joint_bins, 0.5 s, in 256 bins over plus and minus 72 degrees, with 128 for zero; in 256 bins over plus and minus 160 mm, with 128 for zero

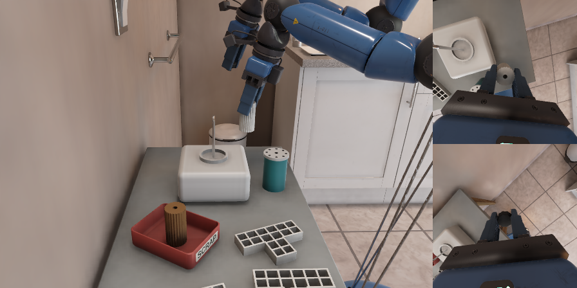R joints -5 13 100 -7 -94 -160, 581 -198 216, 34 -10 -93, -28 -96 0, 28. L joints -29 7 99 -6 -90 -161, 490 10 161, 29 -5 -96, -17 -99 0, 35. Torso joints 831. Base. Camera 354 809 428, 23 -88 -41, -97 -26 1

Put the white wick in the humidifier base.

128 128 128 128 128 128 0 145 135 145 128 104 126 87 128 128 128 128
